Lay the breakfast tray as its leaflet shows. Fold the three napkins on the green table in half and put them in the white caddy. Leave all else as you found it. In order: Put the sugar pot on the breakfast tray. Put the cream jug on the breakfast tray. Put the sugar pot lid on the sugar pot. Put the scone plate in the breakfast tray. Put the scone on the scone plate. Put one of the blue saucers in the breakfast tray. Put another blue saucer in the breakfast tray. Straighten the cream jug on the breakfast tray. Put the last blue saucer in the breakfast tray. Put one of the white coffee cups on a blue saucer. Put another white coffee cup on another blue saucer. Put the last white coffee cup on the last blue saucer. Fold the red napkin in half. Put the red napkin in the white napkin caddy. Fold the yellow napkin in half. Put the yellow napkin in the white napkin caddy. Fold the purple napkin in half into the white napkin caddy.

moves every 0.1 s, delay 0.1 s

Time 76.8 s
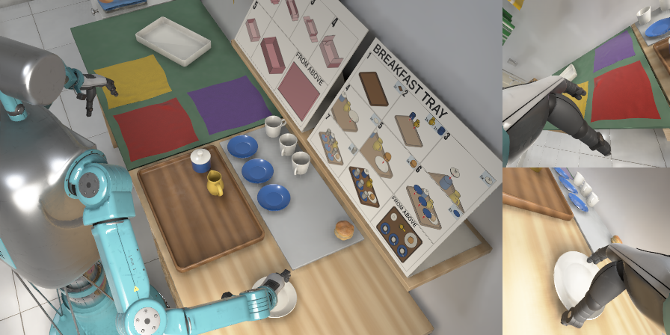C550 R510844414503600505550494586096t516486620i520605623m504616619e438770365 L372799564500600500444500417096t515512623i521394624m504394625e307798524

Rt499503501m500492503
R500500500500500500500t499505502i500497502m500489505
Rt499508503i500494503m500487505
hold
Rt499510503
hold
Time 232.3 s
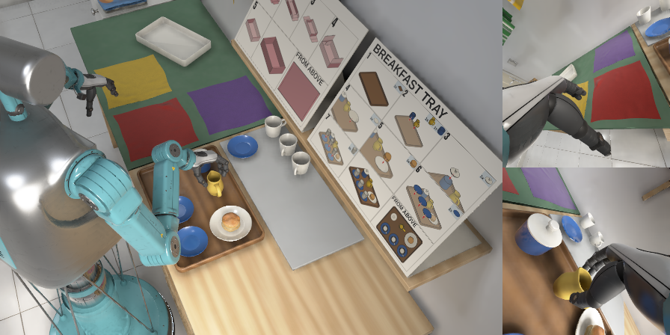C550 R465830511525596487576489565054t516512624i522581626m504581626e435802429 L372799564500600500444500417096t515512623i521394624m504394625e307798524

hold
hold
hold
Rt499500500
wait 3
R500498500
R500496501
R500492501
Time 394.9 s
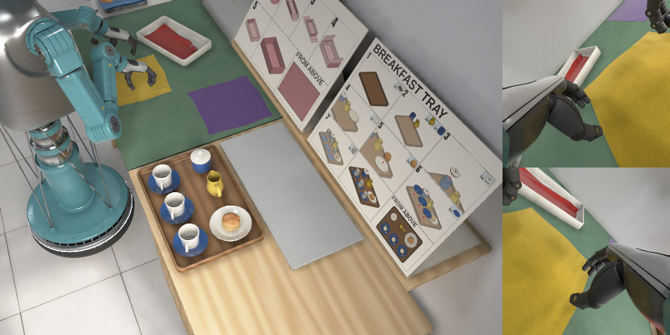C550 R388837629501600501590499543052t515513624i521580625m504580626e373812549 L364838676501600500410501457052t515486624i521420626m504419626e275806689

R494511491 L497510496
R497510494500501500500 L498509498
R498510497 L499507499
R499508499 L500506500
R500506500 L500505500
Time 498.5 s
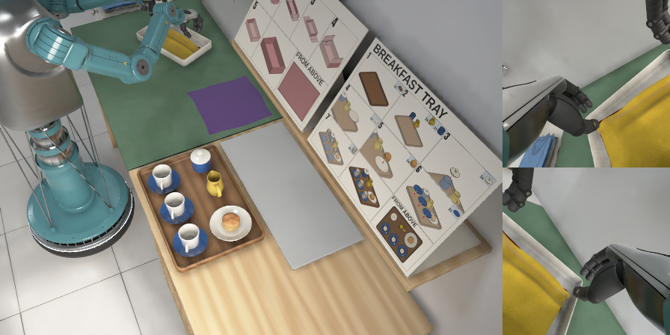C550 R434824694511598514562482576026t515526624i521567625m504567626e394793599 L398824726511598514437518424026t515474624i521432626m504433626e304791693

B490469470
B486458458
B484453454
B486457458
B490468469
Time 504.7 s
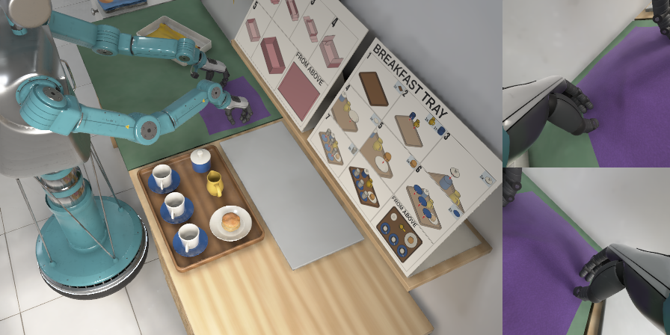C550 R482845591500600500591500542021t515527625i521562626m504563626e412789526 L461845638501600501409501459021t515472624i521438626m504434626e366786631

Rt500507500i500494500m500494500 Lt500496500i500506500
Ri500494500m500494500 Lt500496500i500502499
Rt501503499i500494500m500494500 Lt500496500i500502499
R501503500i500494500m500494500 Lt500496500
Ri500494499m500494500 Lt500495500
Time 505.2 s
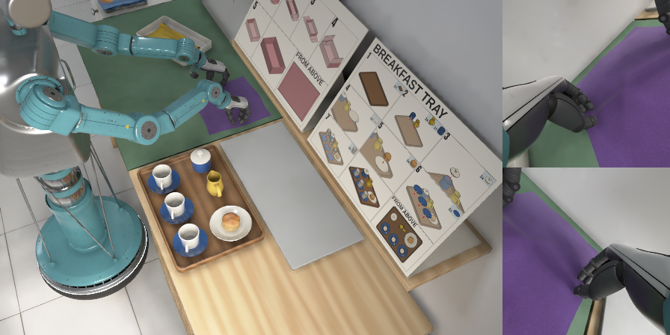C550 R482845591500600500591500542011t514528626i521553626m504554626e412789526 L461845638501600500409501458015t515467625i521439626m504434625e366787631

R501502500i500494498m500494499 Lt500495500
Rt500507499i500497499m500498499 Lt500498499i500502499
Rt501512497i499495498m501498498 Lt501492498i499506499m500502500
R500502500t501517495i499493497m501497498 L500503501t502487495i499509497m500504499
R501502500t501516495i499492497m500496498 L500503501t502483494i499510496m500505498
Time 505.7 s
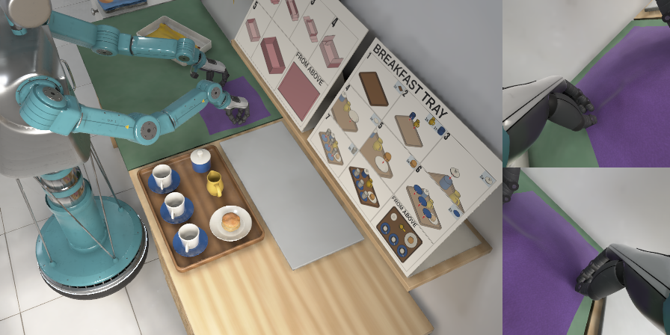C550 R482846591500600500591500542000t515534624i521547624m504549625e412789526 L460845637500600500409500458012t515465625i521442625m504434625e366787631

Li500507497
Ri499491496m500498499
Rt502513496m501497499
Ri499491496
hold
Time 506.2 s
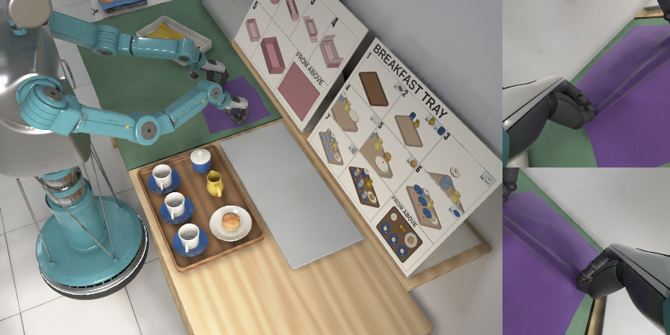C550 R482846591500600500591500542000t515538623i521546624m505546624e412790526 L460846638500600500409500458000t515455621i521447624m504439623e366787631

Rm500497499
R500498500t502513495 L500498500
R500493500i497491496 L500493500
R500489500 L500489501
R500488500t502513495 L500487500m500501501
R500491500i500489495 L500491500t501507503i500497501m500497502
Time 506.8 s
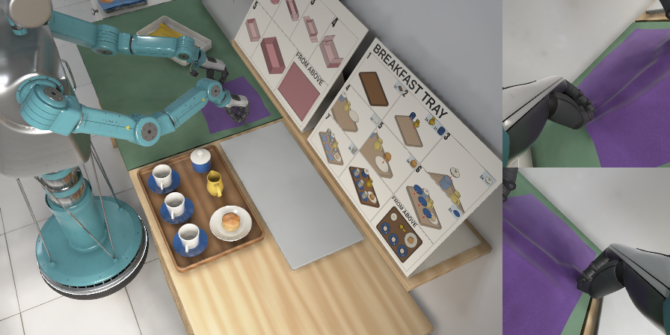C550 R482843590500600500591500541000t514539623i519547624m505546624e412790525 L460843638500600500409500458000t514455621i521447624m504439623e365787632

Ri501492496m500500498 Lt501504503i500501502m500501502
Ri500493497m500500499 Li500501501m500503501
Ri498494497 Lt500498501i500504500
Rt502510497i499495498m500501500 Lt500509500i500492499m500499500
Rt501497500i501510502m499511502 Lt500515500i500484501m500492500
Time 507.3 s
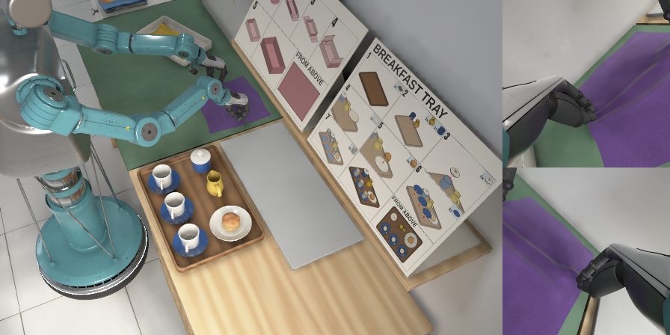C550 R482841590500600500591500541000t514540623i521548625m505547624e412790525 L460841638500600500409500458000t515459625i521447626m504441625e365787632

Rt500481501i501524502m499520502 Lt500520500i500481500m500486500
R500500501t500474501i501525501m500522501 Lt500519500i500482500m500484500
Rt500479501i499522499m500516500
Ri499511499m500513500
hold
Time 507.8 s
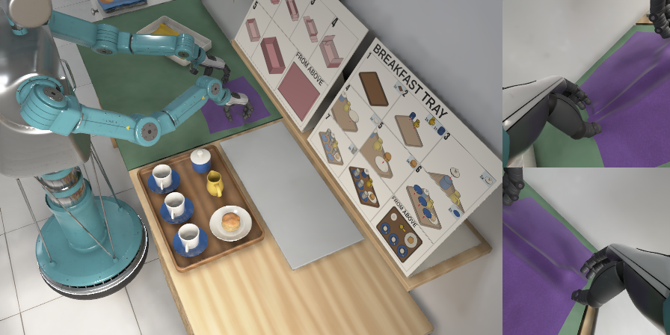C550 R482841591500600500591500541041t515517624i522575626m504572625e412790525 L460841638500600500409500458045t515483625i521423625m504423625e365787632

hold
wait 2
R501500500 L501500500
hold
R501499501 L501499500
R501499501 L501499501
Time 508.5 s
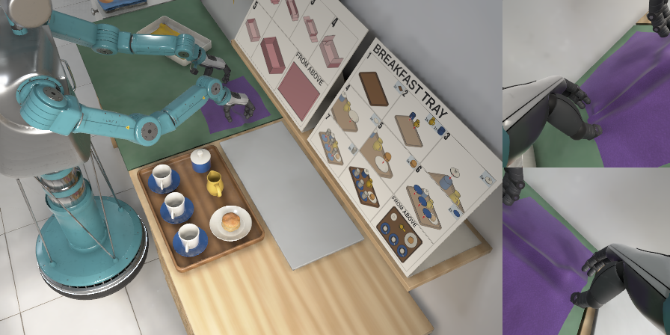C550 R482841591500600500591500541048t515515624i521578626m504578626e412789525 L460841638500600500409500458047t515484624i521422625m504422625e365787632

R502499502 L502499501
hold
R501500501 L502499500
R501501501
hold
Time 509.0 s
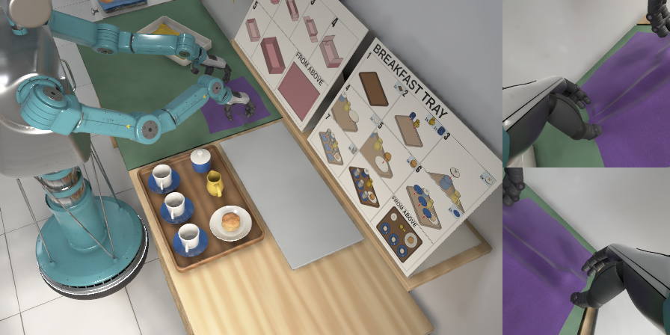C550 R483841591500600500591500541048t515515624i521578626m504578626e413788526 L461841638500600500409500458047t515484624i521422625m504422625e366786632

R501500501 L501500500
R502501500 L501501500
R501504500 L501504500
R501505500 L500506501
R500505501 L500505501
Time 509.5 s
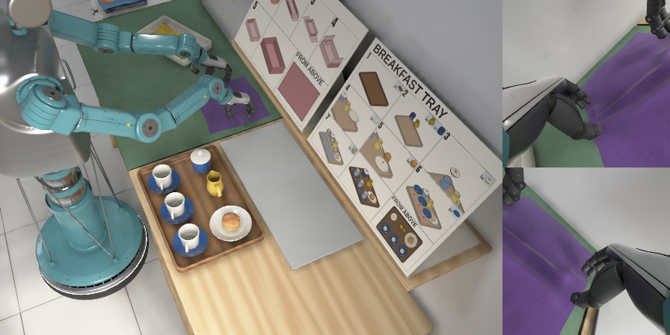C550 R483841592500600500591500541048t515515624i521578626m504578626e413788527 L462841638500600500409500458047t515484624i521422625m504422625e367785631

R500503500 L500503500
hold
hold
hold
R501502500 L501502501
R501505501 L504505502
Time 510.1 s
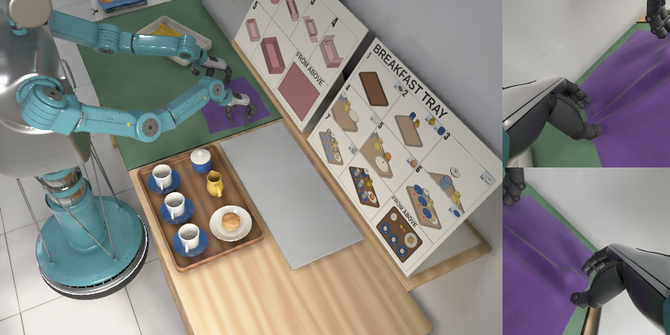C550 R483843592500600500591500542048t515515624i521578626m504578626e413788527 L462843638500600500409500458047t515484624i521422625m504422625e367785631

R501508501 L505507502
R501509501 L503508501
R501508500 L500508501
R500507500 L500507500
L500507500
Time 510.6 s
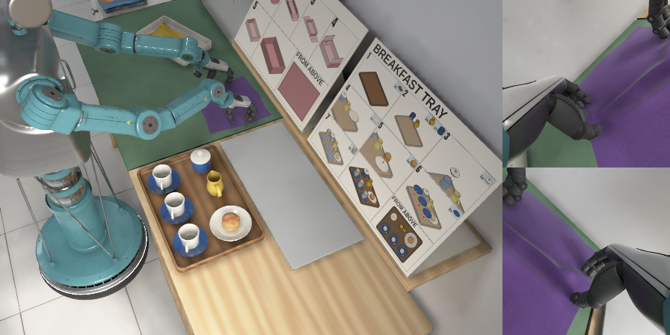C550 R484846592501600500591499541047t515515624i521578626m504577625e413786529 L463845639500600500409500458047t515484624i521422625m504422625e369783629

Rt501501500
R499506500
Rm501502500 L499506500t501499500
Rt501502501
Lm501500501
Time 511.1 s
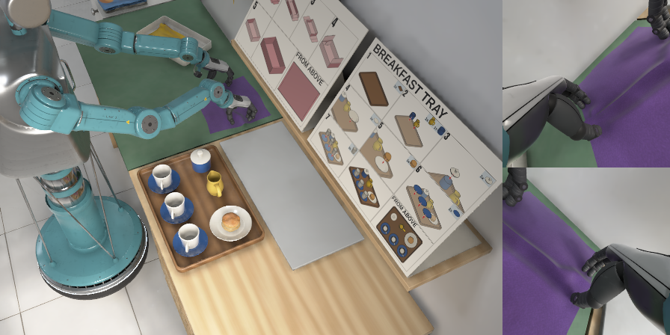C550 R484846592501600500591499541048t514515624i521577626m504577625e413786529 L463846639500600500409500458047t514485624i521422625m504422625e370782628

Lt502499500
Ri500501499
Rt502502500 L499506500t502498500
R500506499t502504500i500497500m500498501 Lt501497500i500502500m500502500
Rt501506499i500496500m500496500 Lt500495500i500505500m500505500
Ri500496500m500495500
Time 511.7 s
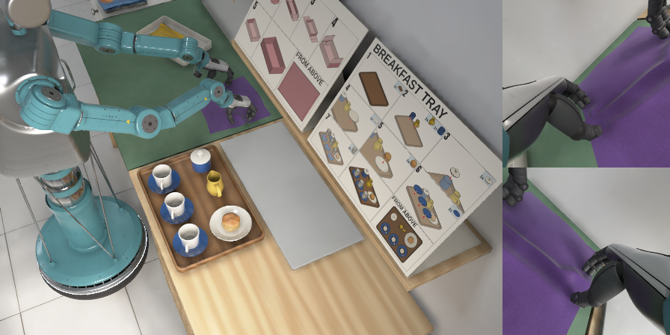C550 R484846592500600500591500542047t514516625i521577625m505578625e413786530 L463846639501600500409501458047t515485624i521423625m504423625e370783628

Rt501501500i500495500m500495500 Li500505500m500505500
Rm499500500 Lt501499500i500505500m500506500
Ri500496500 Li500505500
Ri500496500m500501500 Li500505500m500501500
Ri500496500 L498506500i500505500
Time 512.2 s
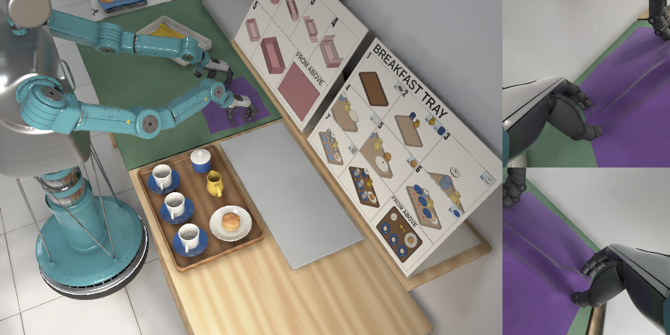C550 R484846592501600500591499542042t514516624i521570625m504577625e413786530 L464845639501600500409501459042t514486624i521431625m504426626e370783628

Ri500496500 Li500505500
Ri500496500 Li500505500
Ri500496500 Li500505500
Ri500496500 Li500506500
Ri500496500 Li500507500
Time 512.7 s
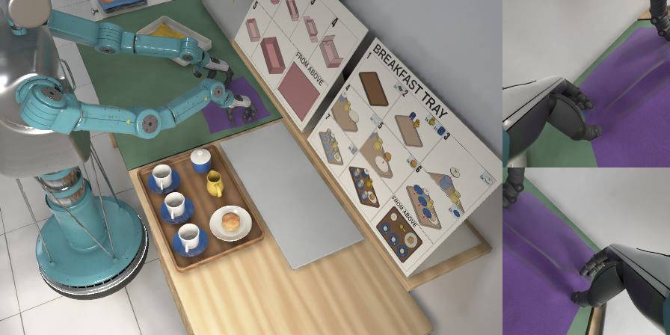C550 R484846592500600500591500542039t514517624i521565625m504577625e413786530 L464845639501600500409501459040t515486624i521436626m504425626e370783628

Ri500496500 Lt500493499i500505498m500503499
Ri500496500 Lt501486499i499509497m500505499
Ri500495500 Lt501482497i499513495m500507498
R499505498i500494500 Lt501485497m500506499
Ri500495500 Lt501486497i500507498m500505499
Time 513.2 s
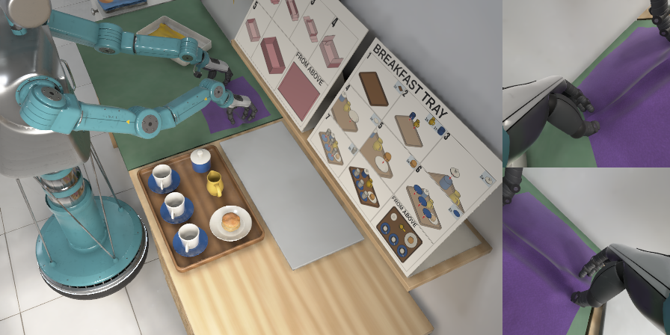C550 R484845592501600501591499542038t514516625i521561626m504577625e413786530 L463846639501600500409501458021t515475623i521448623m504432624e369783628

R499507499t501508499i500494498m500497500 Li500504500m500504500
Rt501515498i499491496m500495499 Lt501494499i500503500m500504500
Rt501520496i499489495m500493498 L498504500t500495499i500504499m500504500
Ri499492497m500495499 L499505500t501494499i499505499m500505500
R501505499i500495499m500496500 L499506500t501493499i499506499m500505500
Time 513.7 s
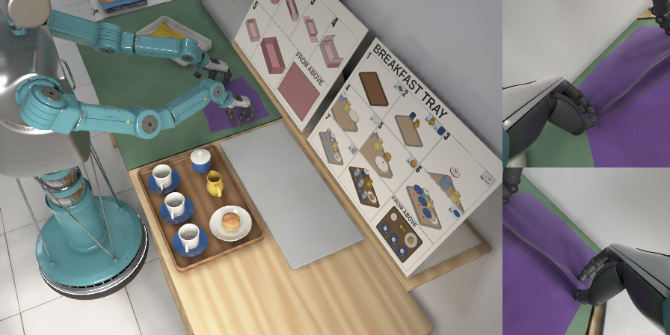C550 R484846592500600500591500542021t514524623i521550622m504571624e413786529 L463846639501600500409501459006t516465622i521451623m504437624e369783628

Rt502512498 Lt501492498i499507498
R500504499i500496499m500497500 L498507501t501491498i500507498m500504500
R499505499t501506499i499495499m500497500 Lt501490497i500508497m500503499
Rt501507499i499494499m500496500 Lm500503499
R499506498t501507498i499493498m500495500 Lt501489497i499508497m500503500
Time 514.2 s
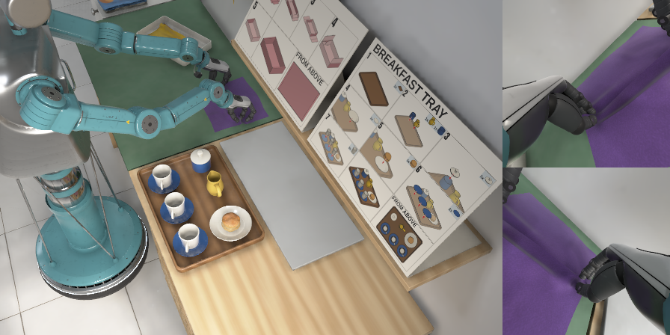C550 R484846592501600501591499542009t516534622i521548623m504569624e413786529 L464846639501600500409501459003t515466623i521453624m504442624e370782628

R499507498t501509498i500492498m500495500 L498506500m500502500
Ri500491497 Lt501488497i498509497
Rt501510497m500497499 Lt501488497i498509496m500502500
R499507498t501511497i499490496m500497500 Lt502487497i498510496
Lt502487496i499511495
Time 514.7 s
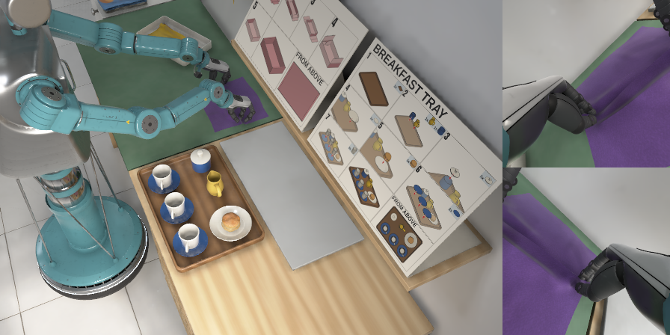C550 R484846592501600501591499542006t516534623i521547625m504563624e413786529 L464846638501600500409501459001t514465623i521453624m504445623e370782628

Rt501512497m500498500 Lm500502499
Rt501513496i497489495m500498499 L498507502
Lt502487496
Rm500498500 Li497510495m500501500
R499506498i497489495 L499506501
hold
R500507498 L498506502
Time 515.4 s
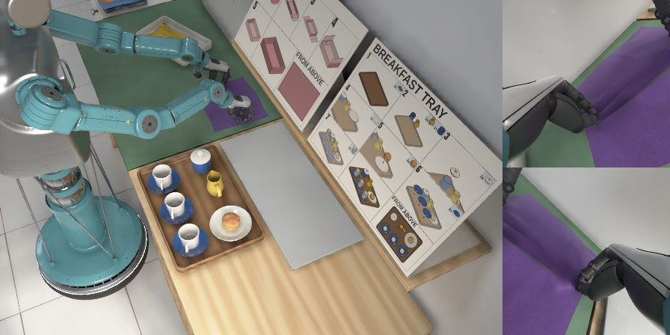C550 R484846592501600501591499542003t516535623i523547625m504559623e413786529 L463846638501600500409501459000t515464623i522453625m504448623e370783628

Rt501513496
hold
hold
Rm500499500
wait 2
R499506499 L499505503
R499505499 L499504503
R499503499 L498502503
R499501499 L498500502e498500506
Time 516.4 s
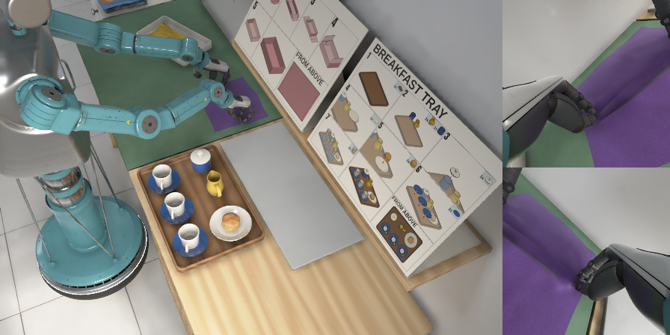C550 R484846592501600501591499542002t516536623i524547625m504558624e413786529 L463846638501600500409501459000t514464623i521452625m504448623e370783628

R499499499 L499498502e499498506
R500497499t501513496 L499496501
R500495499 L499495500
R501494499 L499495500
R500494499 L500494501
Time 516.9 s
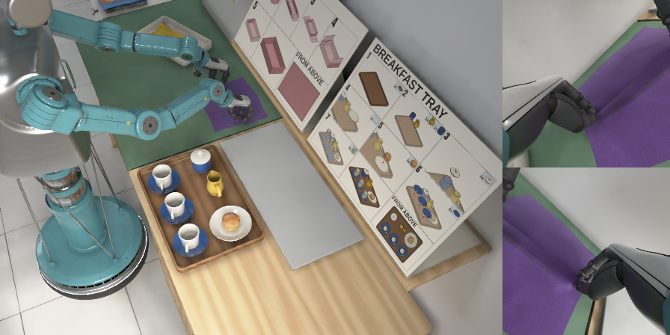C550 R484845592500600500591500542001t515536623i524547625m504558624e413787529 L463844639500600500409500458000t514463623i521452625m504448623e369783630

R500492500 L500493501501500500500
R500491500500500499500 L500492500
R500490499 L500491500501500499500
R500490499500500499500 L500490500
R500489500 L499490501
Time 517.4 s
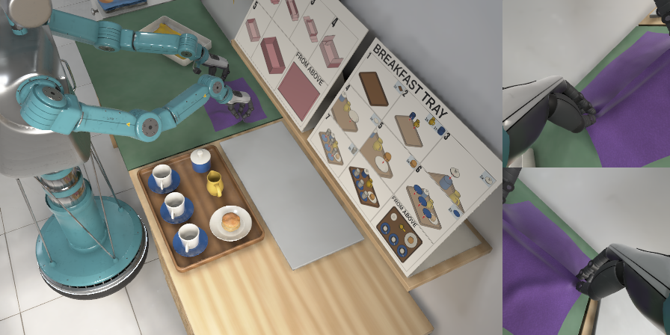C550 R484840592501600500591499541001t515537623i524548625m504558624e413788527 L463840638501600501409501458000t514463623i521452625m504448623e368783632

R500489500500500499500 L500490500500500499500
R500490500 L500491500
R500493499 L500493500
R500496500501500500500 L500496500
R501498500 L500498501
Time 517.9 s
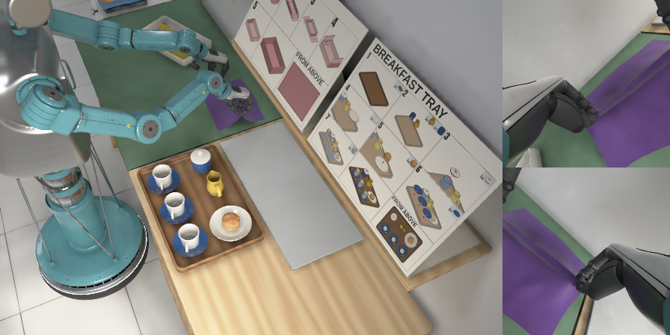C550 R484835592502600500591498541001t515537623i524547625m504558624e413788526 L463835638502600501409503458000t514463623i521452625m504448623e367784634

hold
R500500500
L500500500
hold
R500499500 L500499500
R500498500 L499498500
R500494500500499499500 L499495499501500499500
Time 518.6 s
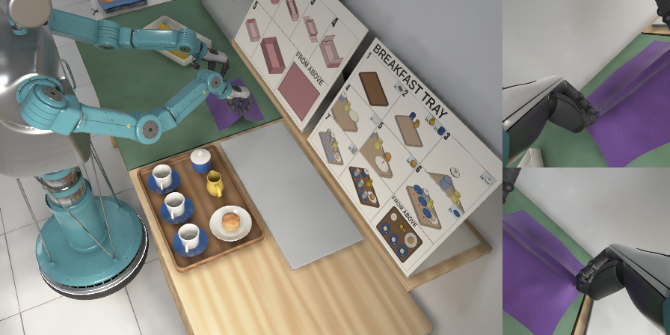C550 R484834592503600501591497541001t515537623i524547625m504558624e413788526 L463835638502600501409503458000t514463623i521452625m504448623e367783634

R499491500 L499492499
R499487500 L498488499
R499484500500500499500 L498485498500499499500
R499482500 L498483498
R499483499501499499500t502512496 L498483498500500499500
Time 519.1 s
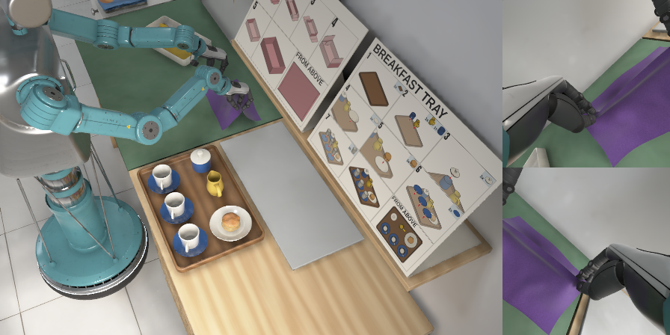C550 R483829592504600501591496542000t514537623i524547625m504558624e414788525 L462830638504600502409504458000t514463623i521452625m504448623e366784635

R499482500501499499500 L498482498501500498500
R498482500500499499500 L497483498
R497481499500499498500 L496482497501499499500
R496482497501499498500m500499499 L495482497500499499500
R494483496e504500490 L493482495500499498500e496499508
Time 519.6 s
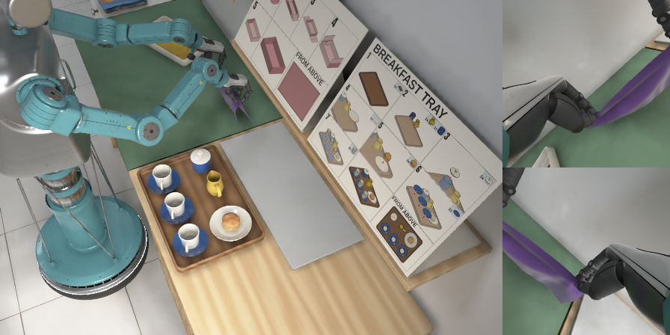C550 R483820592506600502590493544000t513538623i524547625m504558624e415788523 L461820637506600504410507457000t514463623i521452625m504448623e365784638

R493482495501499499500m500499500e507498486 L491482494501499498500
R491482494501498499500e508497483 L488483493501499499500
R489484493501498499500e506499483 L486485492501498499500
R487487492500498499500e502503485 L484487490
R484491490500499499500e499507486 L482491489501499499500
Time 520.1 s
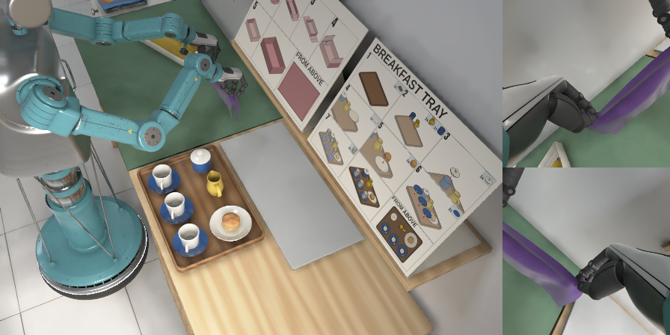C550 R479810590509599505588490545000t513538623i524547625m504557624e417787516 L456811634509599505411511455000t514463623i521452625m504448623e362785641

R483493489501499499500 L481494488501499499500
R482496488501498499500 L480495487500498499500
R481496488 L479496486500498500500
R481497488500499499500 L478497487501498500500
R482497489500499499500 L479497488
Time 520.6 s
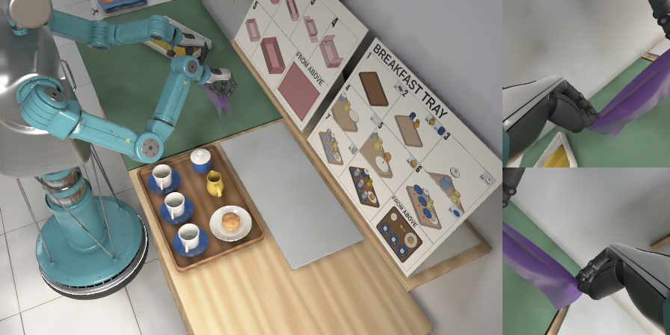C550 R470807584511599506587487548000t513538623i524547625m504557624e416792508 L446808627511599506413513453000t514463623i521452625m504448623e357790642

R484498490500498500500 L482498489500499499500
R488498492 L487498492
R492499495500499500500 L491499494500499500500
R496499497 L495499497
hold
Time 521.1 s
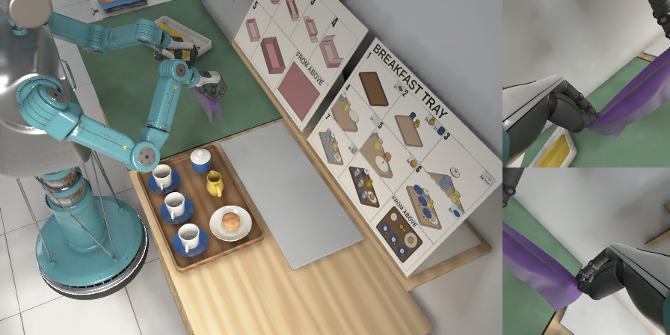C550 R462806579512599507586486549000t513538623i524547625m504557624e413795503 L438806622513599507414515451000t514463623i521452625m504448623e354793642

hold
hold
hold
hold
hold
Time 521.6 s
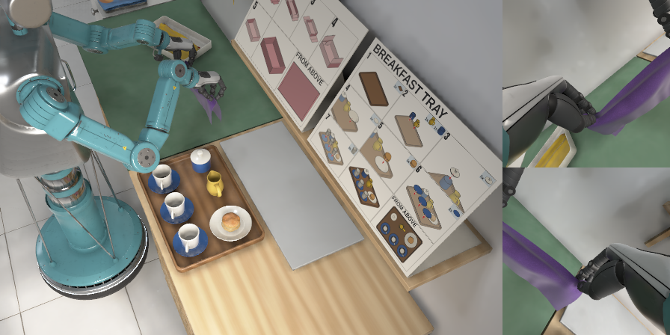C550 R462806579512599507586486550000t513538623i524547625m504557624e413795503 L437806622512599507414514451000t514463623i521452625m504448623e354793641

hold
hold
hold
hold
B500502501
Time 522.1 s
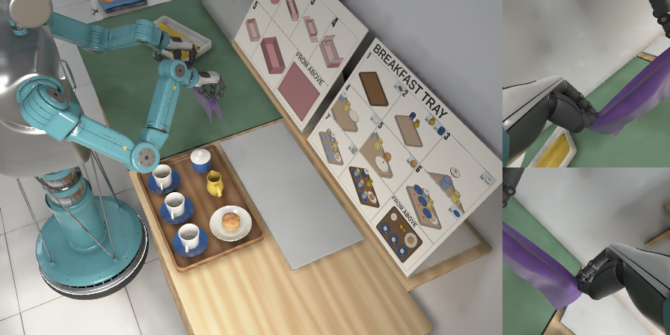C550 R462806579512599507586486550000t513538623i524547625m504557624e413795503 L437806622512599507414514451000t514463623i521452625m504448623e354793641

B500511510
B501525523
B501540536
R498500504 B500549544
B500550544
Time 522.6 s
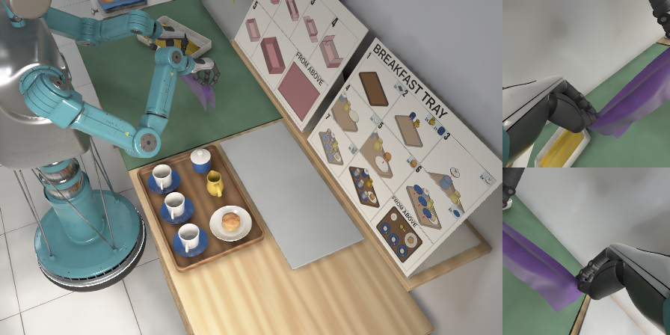C550 R456806596512599508582486555000t513538623i524547625m504557624e412795517 L429806638512599508417514445000t514463623i521452625m504448623e344793652

B500542538
B500529526
B500513512
B503510510
B506520521
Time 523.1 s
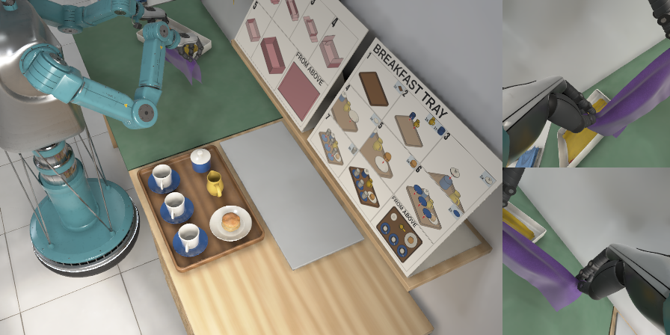C550 R440806631511599508575486564000t513539623i524547625m504557624e406795546 L408806668511599509425514436000t514463623i521452625m504448623e322793672

B510536535
B512547544
B512549545
B510543539
B507530528
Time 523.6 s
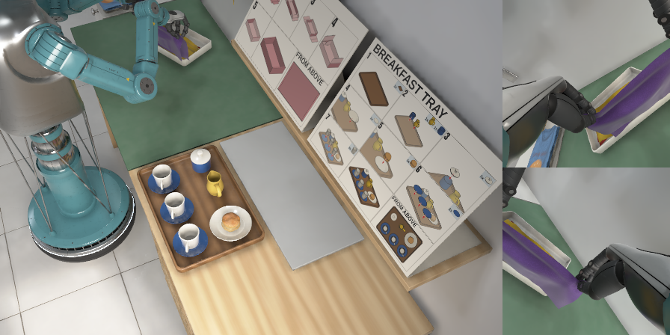C550 R422806669509599510565486574000t513539623i524547625m504557624e402795577 L386807702510599510434514426000t514463623i521452625m504448623e303793691

B504513513
hold
hold
hold
hold
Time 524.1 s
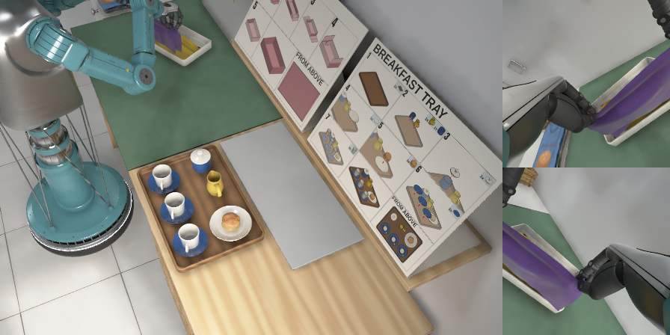C550 R418806677509599511563486576000t513539623i524547625m504557624e399795589 L380806709509599511437514424000t514463623i521452625m504448623e294794698

hold
hold
hold
hold
hold
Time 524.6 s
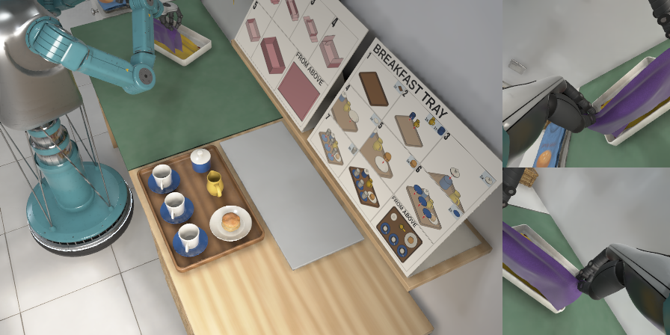C550 R417806678509599511563486577000t513539623i524547625m504557624e399795589 L379806709509599511437514424000t514463623i521452625m504448623e294793698

hold
hold
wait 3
R498500498 L498500498
R496500496 L496500496
R493500492 L494500493
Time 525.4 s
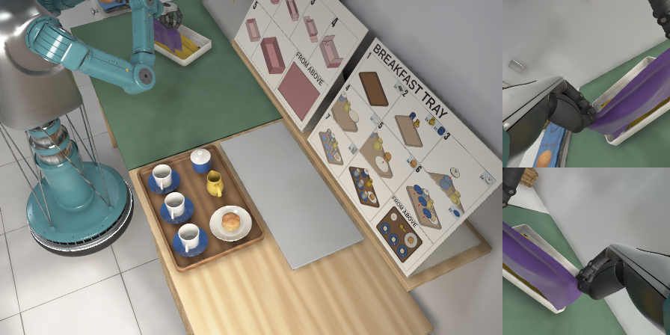C550 R417806678509599511563486577000t513539623i524547625m504557624e398795589 L379806709509599511437514424000t514463623i521452625m504448623e294794698

R491500489 L491500491
R489501488 L490500489
R489503488 L490500489
R491506491 L492503491
R494508493 L494506494
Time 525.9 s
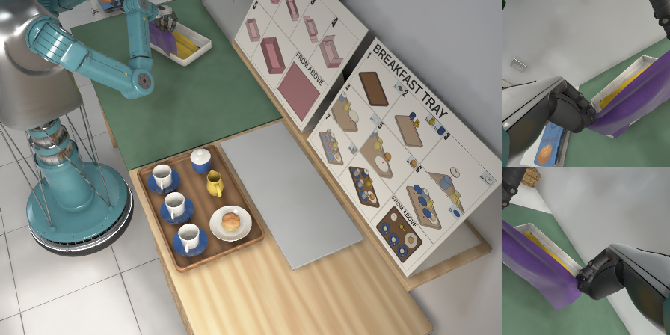C550 R413806673509599511563486576000t513539623i524547625m504557624e397798585 L375806705509599511437514424000t514463623i521452625m504448623e292796697

R497511496 L496508496
R498513498 L498509498
R499514499 L499510499
R501514500 L500510501
R503513503 L503510503
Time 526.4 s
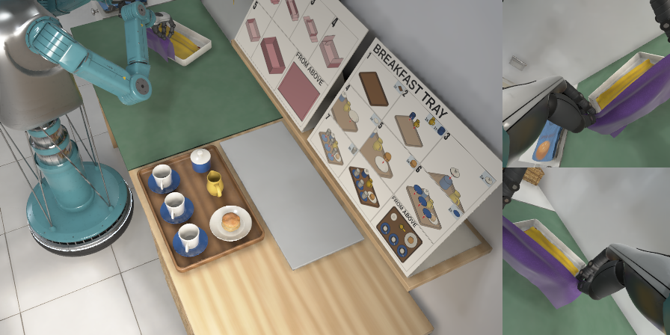C550 R410812670509599511563486577000t513539623i524547625m504557624e395800581 L373810702509599511437514424000t514463623i521452625m504448623e289798696

R505512505 L505510506
R506511508 L506510508
R507511509 L507510509
R508510510 L509509510
R509509511 L510508511
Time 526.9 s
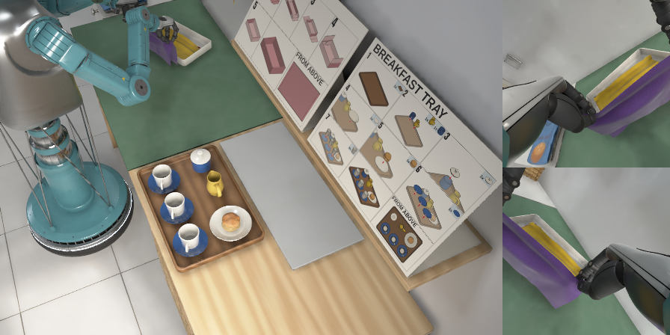C550 R413818673509599510563486577000t513539623i524547625m504557624e394801582 L375816706509599511437514424000t514463623i521452625m504448623e288799696

R510508512 L510508512
R510507512 L510508513
R510506512 L511507513
R510507512 L511507513
R510507512501500500500 L510508513e505495503
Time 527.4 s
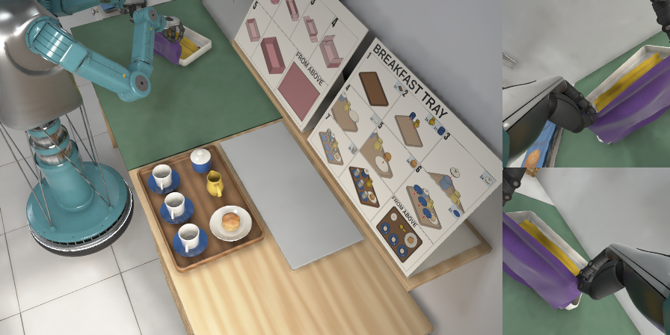C550 R417822679509599510563486577000t513539623i524547625m504557624e394800586 L380819711509599511437514424000t514463623i521452625m504448623e291797696

R510507511 L510508513e505495503
R509508511 L510508512e505496502
R509508511501500499500 L510509512501500499500e506497500
R509508511 L510509512
R509508510501500499500 L510509512
